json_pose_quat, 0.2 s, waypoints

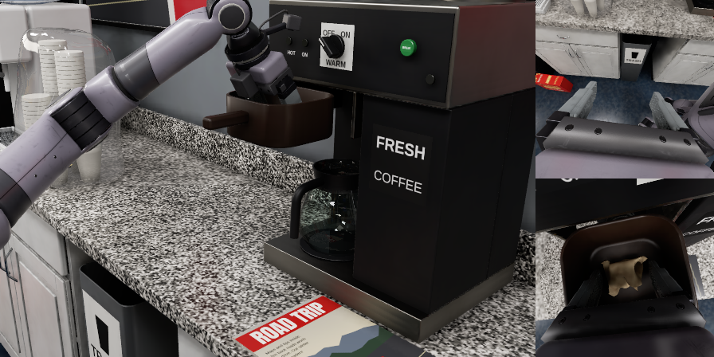R 422 -640 1251, 36 -36 -86, -71 -71 0, 80. L 311 314 1214, 54 -52 -67, -75 -66 -9, 94. Camera -523 -677 1471, 94 6 -33, 6 -100 1
{"right": {"position": [0.422, -0.640, 1.251], "rotation": [0.103, 0.890, -0.369, 0.245], "gripper": 0.080}, "left": {"position": [0.311, 0.314, 1.214], "rotation": [0.130, 0.825, -0.391, 0.386], "gripper": 0.094}}

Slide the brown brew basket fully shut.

{"right": {"position": [0.420, -0.637, 1.274], "rotation": [0.103, 0.890, -0.370, 0.244]}}
